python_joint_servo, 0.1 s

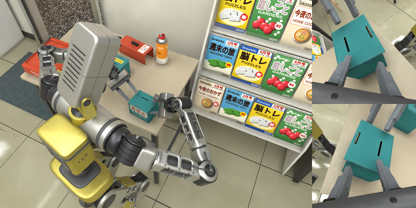R joints 44 51 -47 123 -84 68 -77, 350 -67 111, -5 74 -67, 74 48 48, 46. L joints 63 63 -74 129 -82 47 -71, 340 72 104, 4 -74 -67, -79 38 -48, 48. Torso joints 355. Base. Camera -219 -579 1146, 45 40 -80, 64 -77 -2
right.servo_j([0.760, 0.897, -0.822, 2.148, -1.458, 1.185, -1.348])
right.gripper.move(0.046)
left.servo_j([1.103, 1.094, -1.297, 2.252, -1.437, 0.827, -1.234])
left.gripper.move(0.048)
torso.move(0.355)
base.move(0.000, 0.000, 0.000)

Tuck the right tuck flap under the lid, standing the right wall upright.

right.servo_j([0.790, 0.948, -0.778, 2.158, -1.388, 1.223, -1.307])
right.gripper.move(0.053)
left.servo_j([1.142, 1.153, -1.254, 2.271, -1.352, 0.883, -1.209])
left.gripper.move(0.055)
